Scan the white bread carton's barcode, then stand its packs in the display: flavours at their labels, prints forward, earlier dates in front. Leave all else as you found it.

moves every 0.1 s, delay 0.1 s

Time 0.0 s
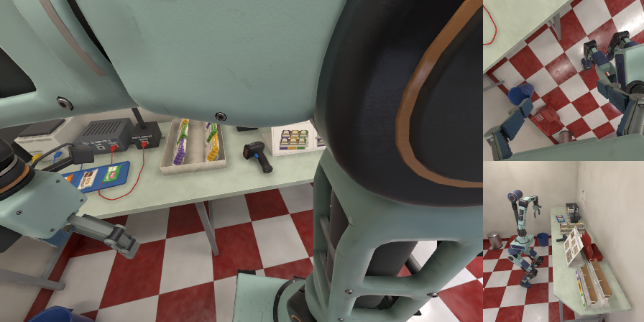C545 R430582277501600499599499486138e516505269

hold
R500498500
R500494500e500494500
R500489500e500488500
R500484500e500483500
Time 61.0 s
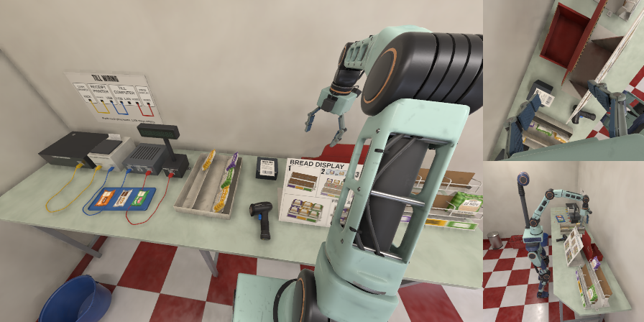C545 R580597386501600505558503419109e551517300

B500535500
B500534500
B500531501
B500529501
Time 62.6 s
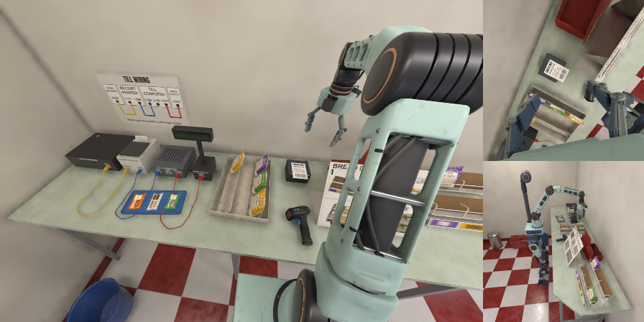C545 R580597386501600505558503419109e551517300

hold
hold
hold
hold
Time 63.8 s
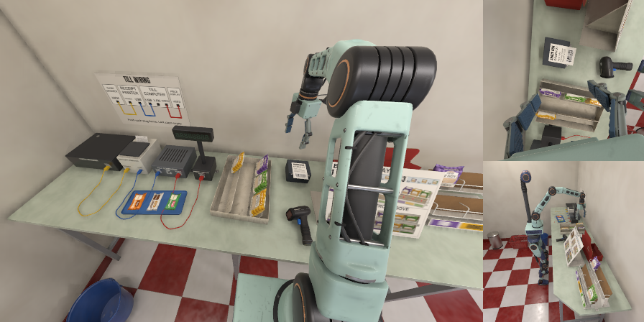C545 R555606395499600502527502404109e543521308

R445524520499520502500
R445524519499516502500
R445525518500511501500
R447526518500508501500
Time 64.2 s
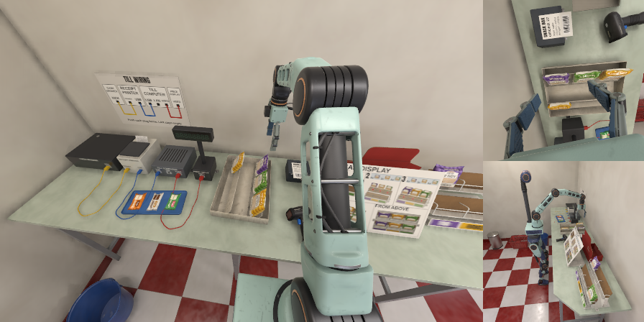C545 R531617404497600500499500400109e533529317

R447526518501506501500
R447527518501506501500
R447528517501507501500
R450529516500507501500
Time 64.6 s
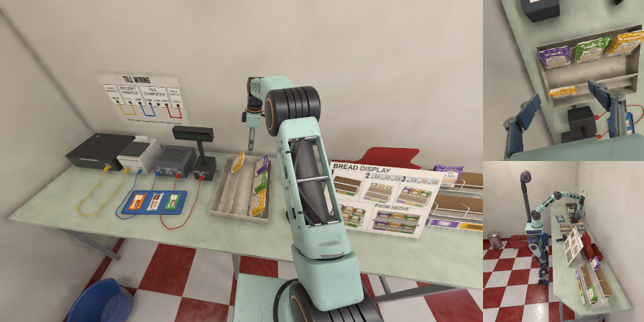C545 R508628412496600500489500401109e522540325

R462532513500504501500
R476534508501502501500
R489528504
R496519501
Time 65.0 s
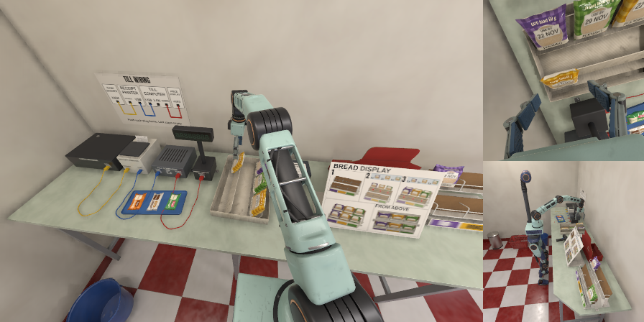C545 R493642416496600500483499401109e514555331

R500510500
hold
hold
hold
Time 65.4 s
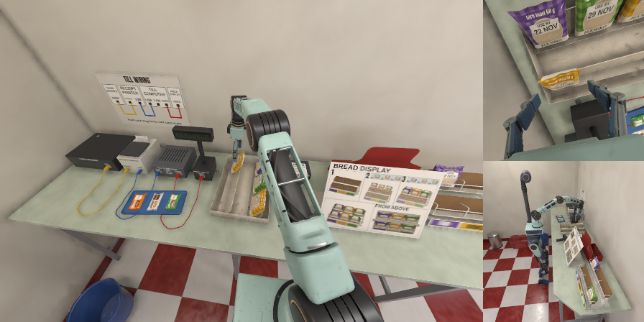C545 R493646417495600501483500401109e513556332

hold
hold
hold
R501500500
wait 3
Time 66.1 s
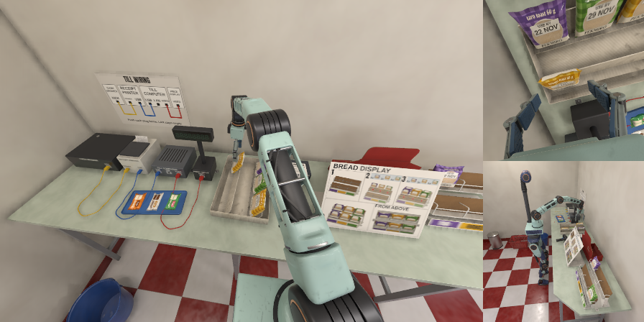C545 R493646417495600501483500401109e513556332

R504507500
R508515500
R510521499
R510523498
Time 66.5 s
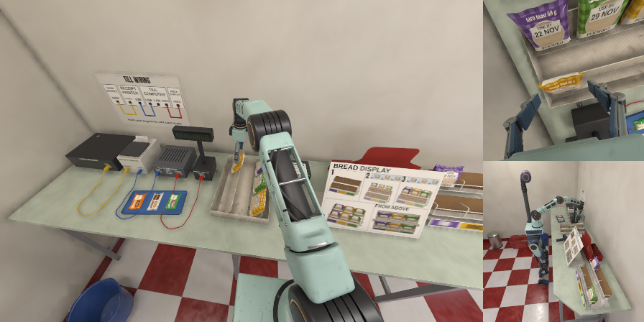C545 R495650417495600501483500401109e514557333

R508522498
R506518499
R504510500
hold
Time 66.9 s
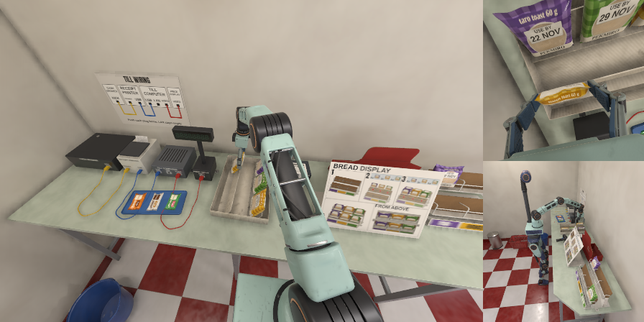C545 R499659416495600501483500401109e515559334

hold
R500500500500500500480
R500500500
hold
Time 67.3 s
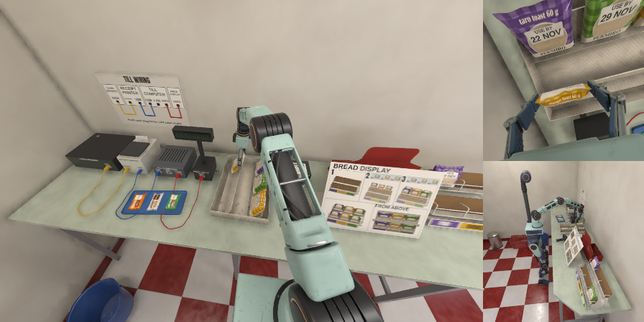C545 R499659416495600501483500401105e515559334

hold
hold
R500501500500500500497
hold
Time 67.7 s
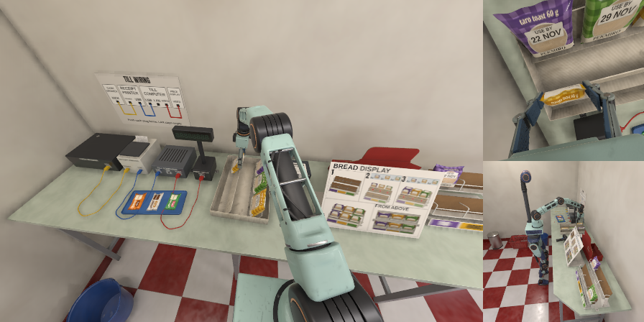C545 R499659416495600501483500401089e515559334

hold
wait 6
R501492499
R503482499
R505468500
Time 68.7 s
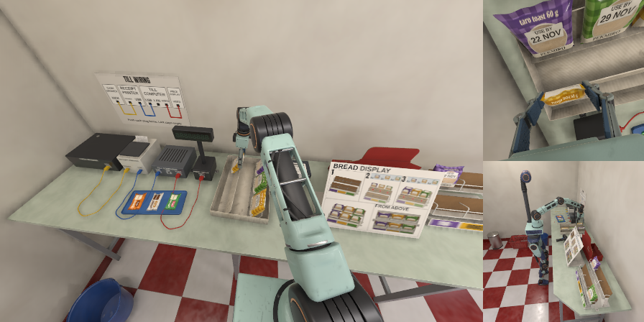C545 R499658416495600501483500401088e516558334

R507458499
R510447499
R515441497500499500500
R527444495500497500500
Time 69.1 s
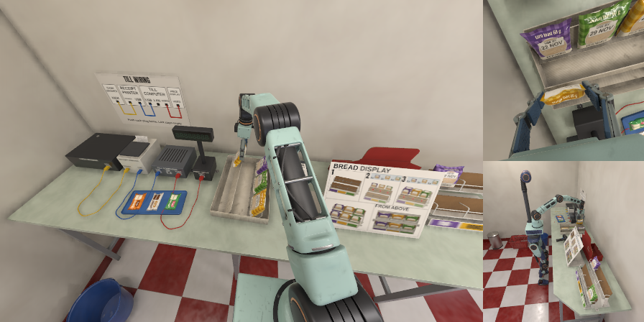C545 R502640415495600501483500401088e518550330

R541449493499495500500
R549453490499494500500
R550455489499493499500
R550457487500488499500
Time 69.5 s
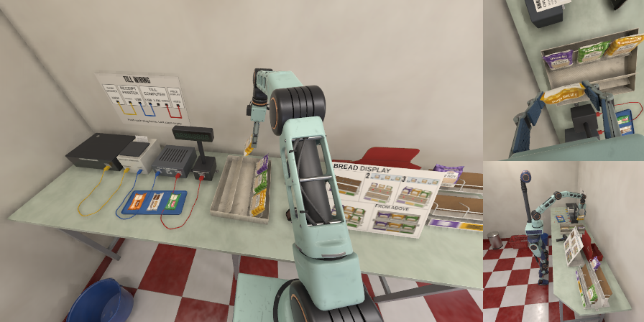C545 R518617412495600501489501401088e526538324

R553459487500481498500
R555461485500477497500
R554463485501476497500
R555463483501475498500
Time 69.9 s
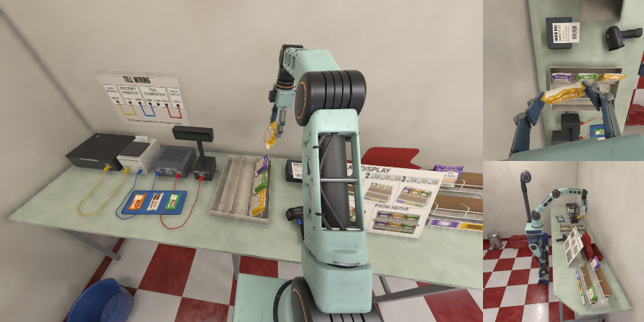C545 R540599406497600501515501401088e536530318

R555464483501475498500
R549468486501478498500
R542472488500481498500
R531479491500486498500
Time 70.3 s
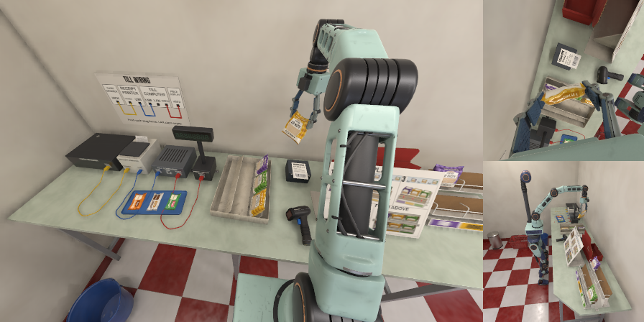C545 R563584399500600503549503413088e545525312

R521487494500491499500
R510494497500496499500
hold
hold
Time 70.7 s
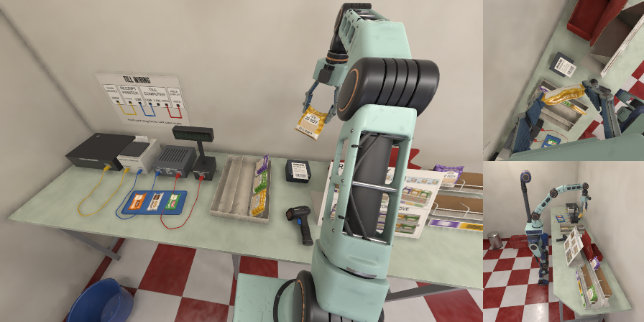C545 R573577396501600504562502421088e550525311

R499500500
hold
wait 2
B500498500
B500495500
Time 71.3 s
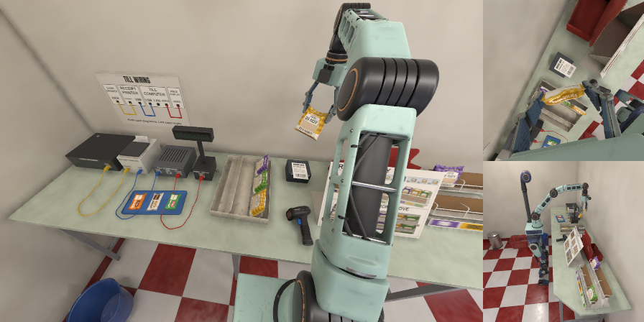C545 R573577396501600503561502421088e549525311

B500492500
B500490500
B500487500
B499485500
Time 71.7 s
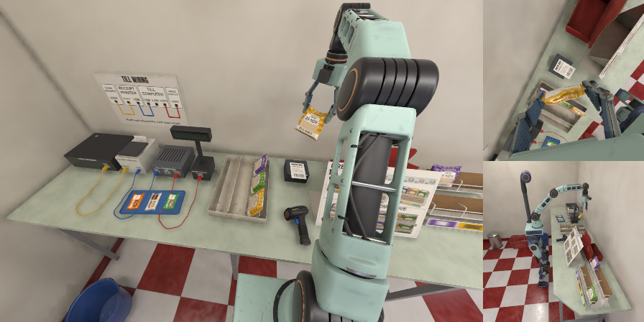C545 R573577396501600503561502421088e549525311

B499483500
B500481500
B500478500
B500476500
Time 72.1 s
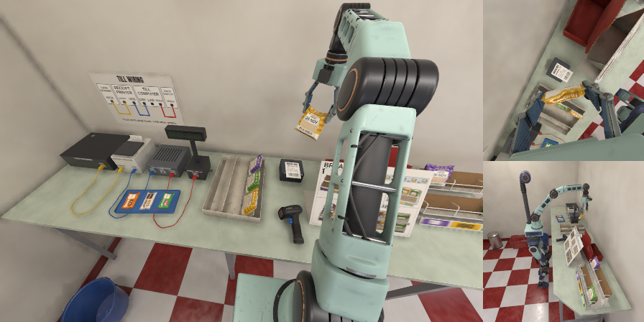C545 R573577396501600503561502421088e550525311

B499474500
B499472500
B499471500
B500469500
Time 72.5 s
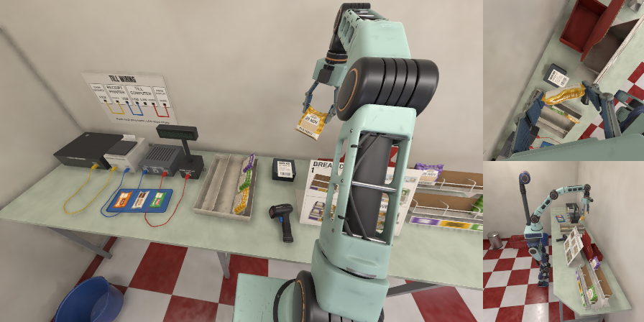C545 R573577396501600503561502421088e549525311

B500467500
B499465500
B499465500
B499464500
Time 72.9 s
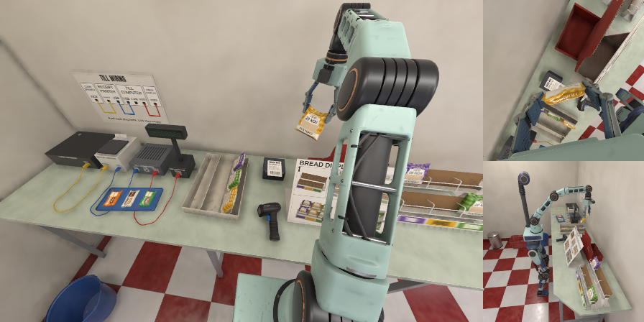C545 R573578396501600503561502421088e549525311

B499462500
B499462500
B500461500
B500461500
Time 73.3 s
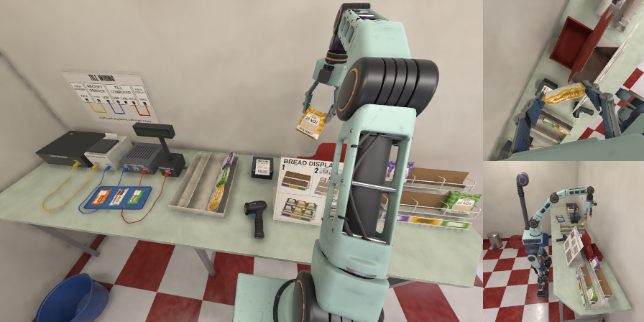C545 R573577396501600503561502421088e549525311

B499460500
B499460500
B499460500
B499460500
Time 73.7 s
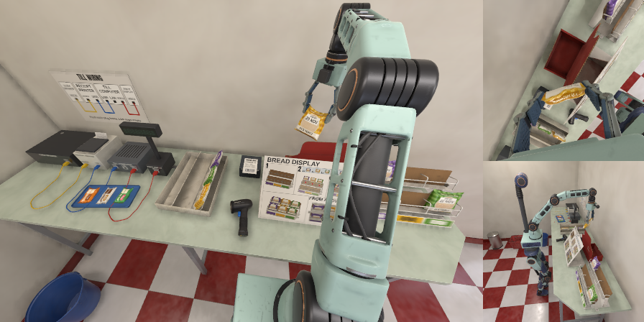C545 R573577396501600503561502421088e549525311

B499460500
B499461500
B499462500
B500463500
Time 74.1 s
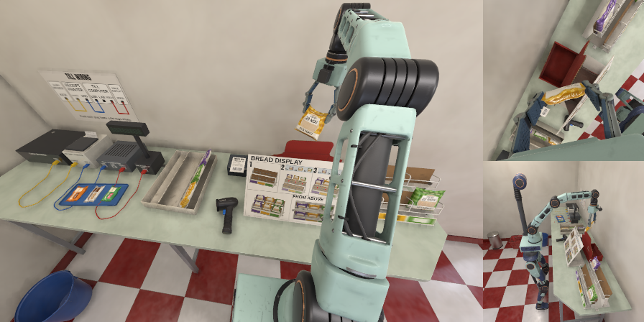C545 R573577396501600503561502421088e549525311

B500463500
B499465500
B499465500
B499467500
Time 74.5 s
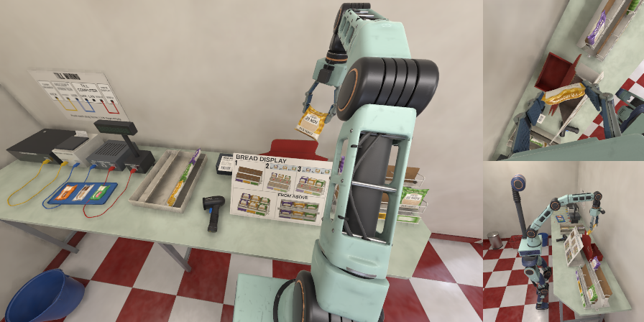C545 R573578396501600503561502421088e549525311

B500468500
B500471500
B499472500
B499473500
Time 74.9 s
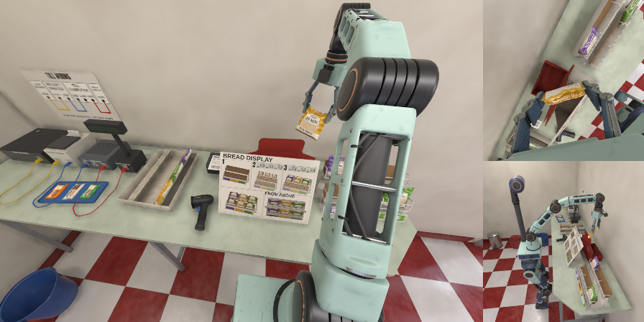C545 R573578396501600503561502421088e549525311

B499476500
B500478500
B500480500
B500482500
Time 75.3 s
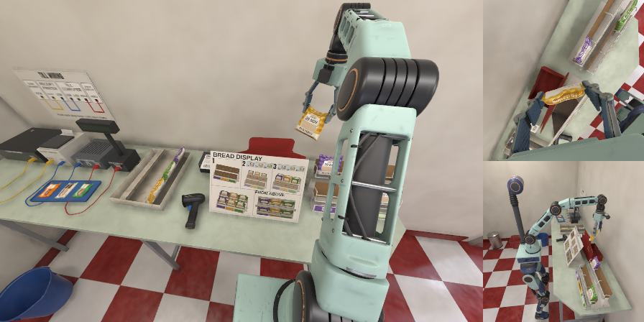C545 R573577396501600503561502421088e549525311

B499485500
B500488500
B500490500
B500492500
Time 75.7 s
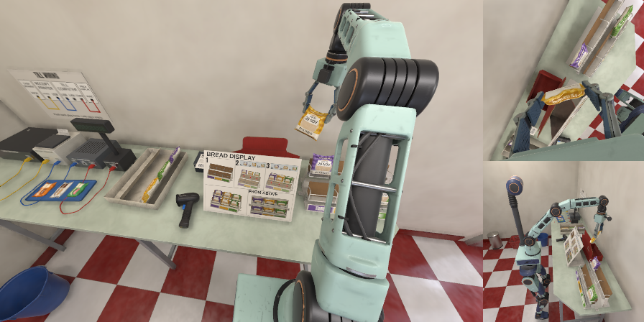C545 R573577396501600503561502421088e549525311

B500494500
hold
hold
hold
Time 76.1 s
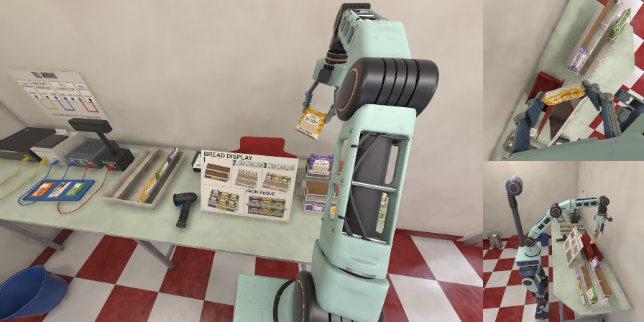C545 R573577396501600503561502421088e549525311

hold
hold
R507503500500497500500
R515508499500494500500
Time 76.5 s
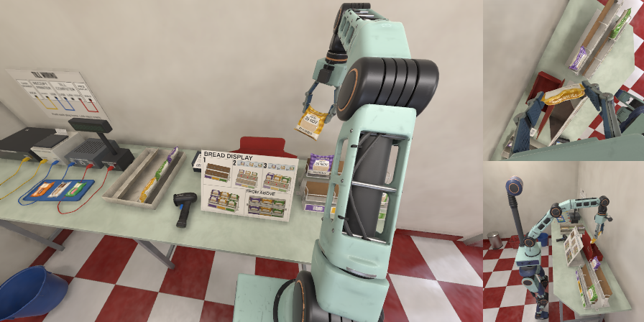C545 R573577396501600503561502421088e549525311

R528514498500490500500
R539519498501486499500
R549524498501482499500
R554527497501480499500
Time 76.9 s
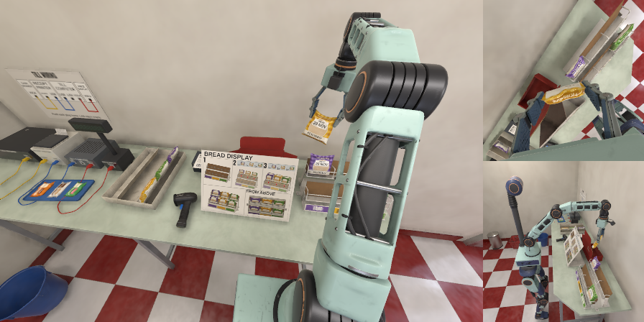C545 R584583395501600504572502431088e555527311

R557529495501478499500
R557530493501476499500
R555530492501476499500
R552531492501477498500
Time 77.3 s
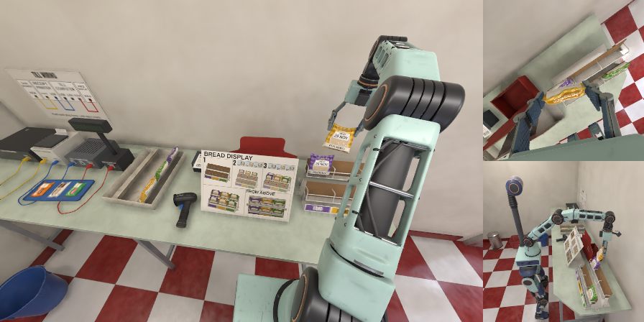C545 R609596393501600505591501459088e567533312

R540533495501482498500
R526533499501488499500
R513528502501494499500
R504520503
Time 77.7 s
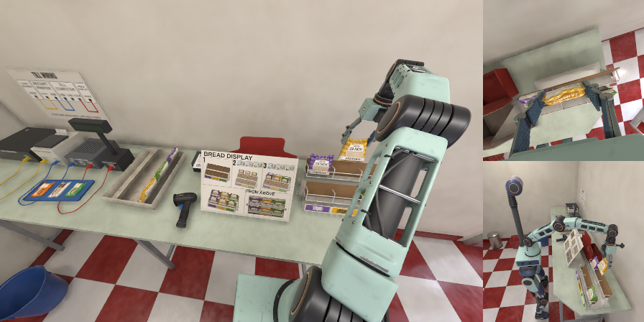C545 R626610391500600506599501485088e578542313

R500510502
hold
hold
hold
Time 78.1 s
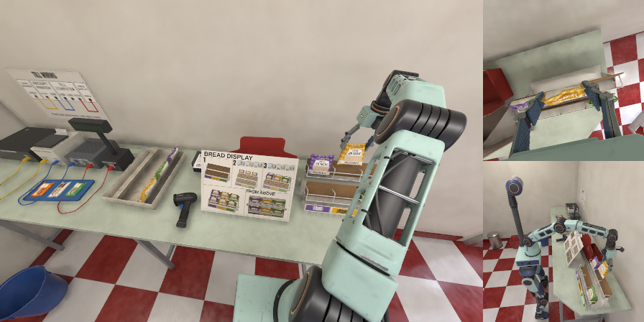C545 R628616392501600507599500486088e579543314

hold
hold
R499507499
R498515498
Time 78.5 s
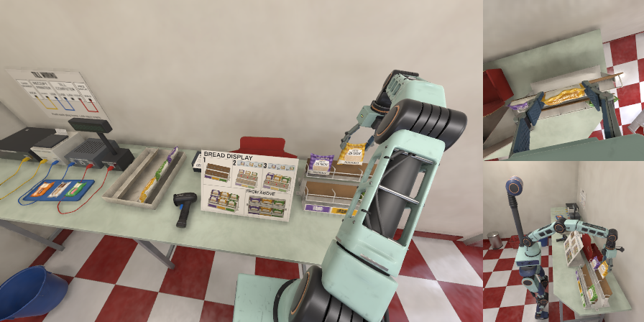C545 R628615392501600507599500486088e578543314

R498521496
R498523494
R498524492
R499523491
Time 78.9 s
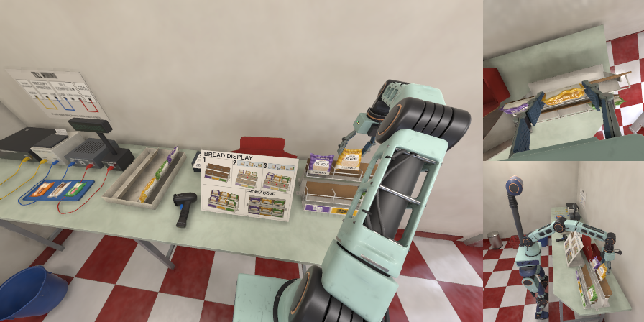C545 R627624390501600507599500486088e578542313

R499520492
R499516494500500500521
R499510496
hold
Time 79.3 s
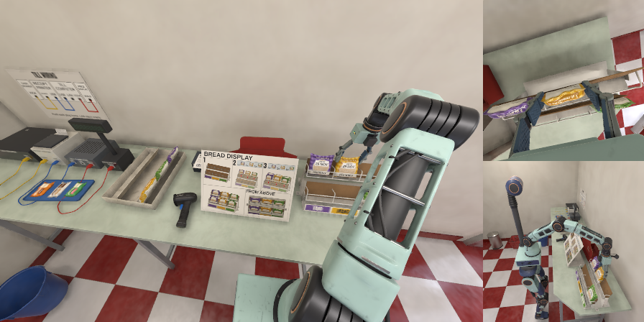C545 R626633387501600507599500486089e578540312

hold
hold
hold
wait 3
R500494497
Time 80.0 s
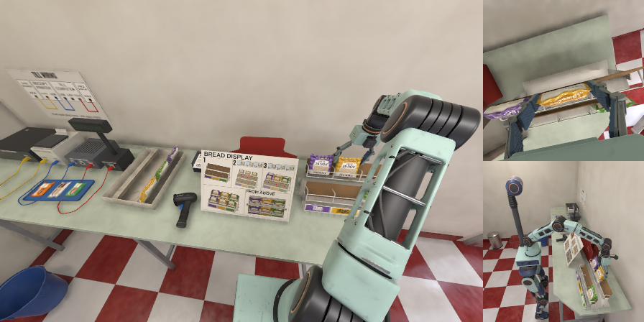C545 R626634387501600507599500486109e579540311

R499486493
R497475488
R493468486
R484464489500506500500
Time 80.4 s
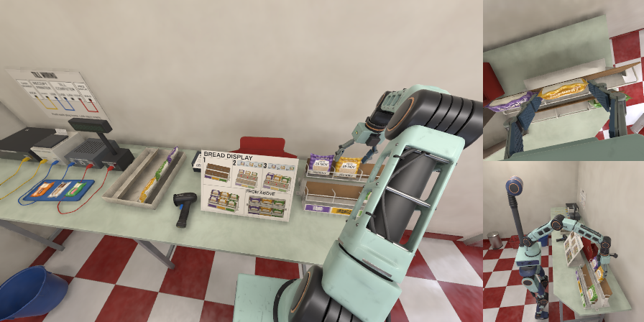C545 R626628384501600507599500486109e577536308

R473465496501513500500
R460469505501520500500
R452474511501524500500
R449477513501526499500
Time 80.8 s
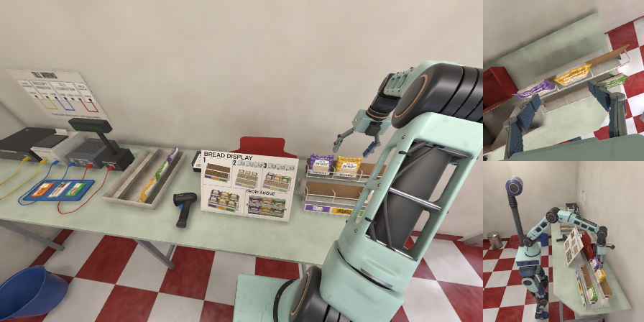C545 R614613382503600509595500469109e567525303

R451479511501527499500
R453481508501528499500
R457483505501528498500
R462485503500526498500
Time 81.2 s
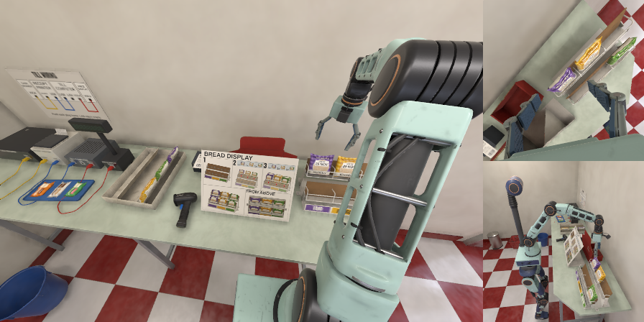C545 R593604387508599509575500433109e553519301

R467488502500524499500
R476492501500518499500
R484495501500511499500
R492497501500505500500
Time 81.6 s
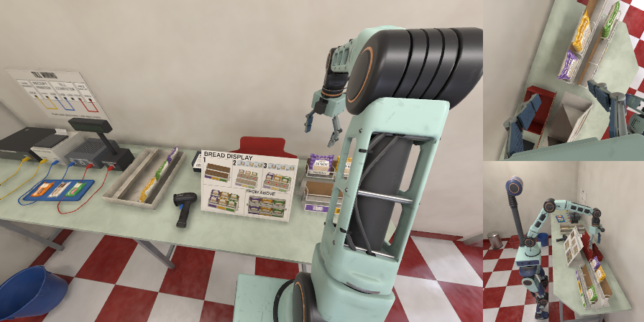C545 R579598387513599506547499412109e544516301

hold
hold
hold
hold
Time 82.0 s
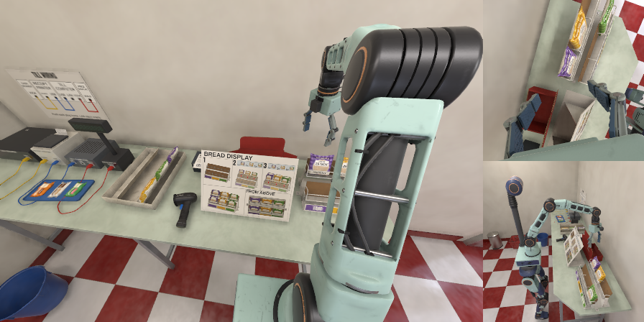C545 R577598388514599505543499410109e543516301

R499500500
hold
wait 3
B500502500
B500504500
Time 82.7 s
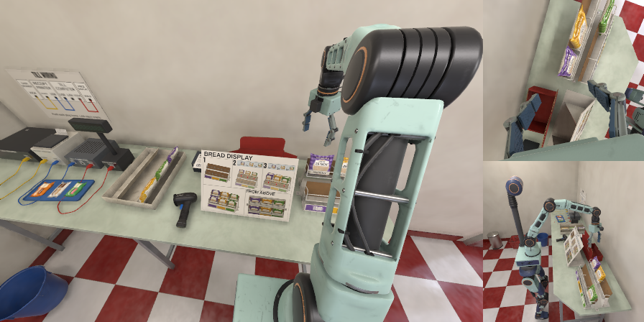C545 R576598388514599505543499410109e543516301

R499501500 B500507500
B500509500
B500512500
B500515500
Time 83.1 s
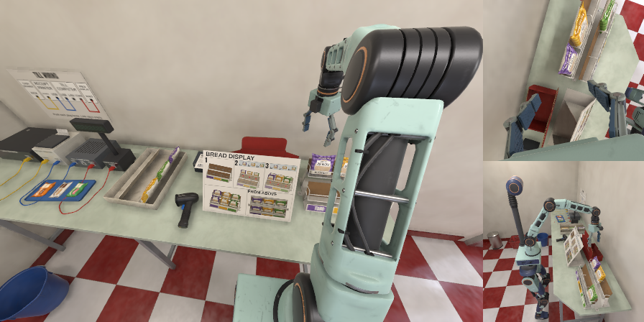C545 R576598388513599505543499410109e543516301

B500518500
B500520501
B500522501
B501524500
